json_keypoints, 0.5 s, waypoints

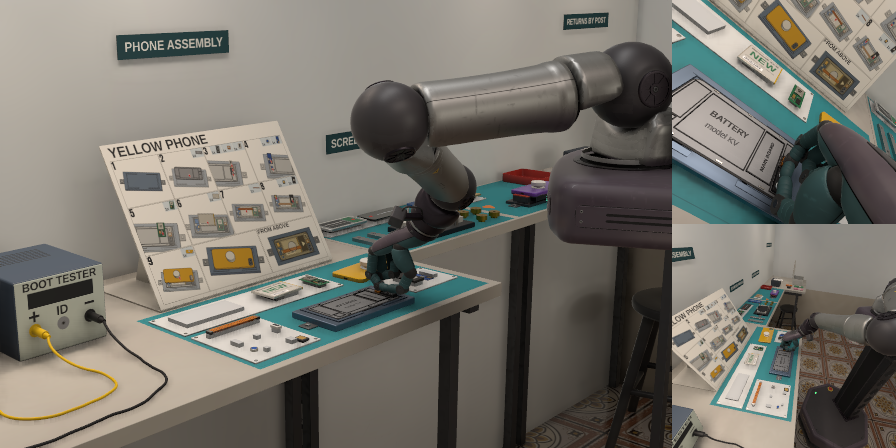R 431 -156 9, 2 0 -100, 89 -45 2, 0, tips 18 39 103, 20 50 104, 6 45 63, -10 42 57, -22 42 51. Camera 58 1382 525, 28 -93 -24, -96 -29 0
{"arm": {"points": [429.3, -155.4, 129.4, 422.5, -151.1, 9.2, 440.3, -160.2, 9.6], "thumb": [17.9, 38.9, 103.3], "index": [20.1, 49.5, 104.2], "middle": [6.4, 44.7, 63.3], "ring": [-9.6, 41.6, 56.7], "little": [-21.7, 41.7, 51.2]}}

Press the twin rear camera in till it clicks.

{"arm": {"points": [430.2, -153.8, 143.1, 415.4, -147.6, 23.1, 444.1, -161.8, 23.1], "thumb": [17.9, 28.1, 106.3], "index": [17.6, 65.9, 107.9], "middle": [6.4, 43.8, 74.1], "ring": [-9.6, 40.6, 65.7], "little": [-21.3, 39.6, 58.7]}}
